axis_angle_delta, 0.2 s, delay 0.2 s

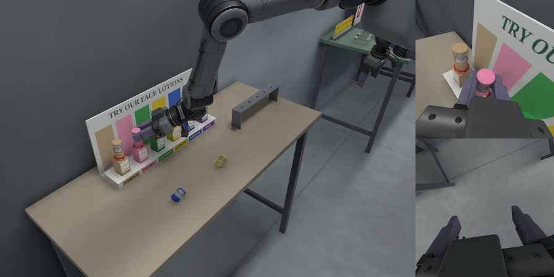R 300 -237 933, 19 -6 -98, 25 -96 11, 94. L 264 787 957, 27 86 -43, 95 -30 0, 29. Base. Camera -647 919 1611, 73 -31 -60, -39 -92 0

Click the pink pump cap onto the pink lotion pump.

right position: 0.0 -0.1 0.0
left position: -0.1 -0.1 -1.1; rotation: -0.83 0.43 -0.34 0.2; gripper: 1.9
base: 0.0 0.0 0.0
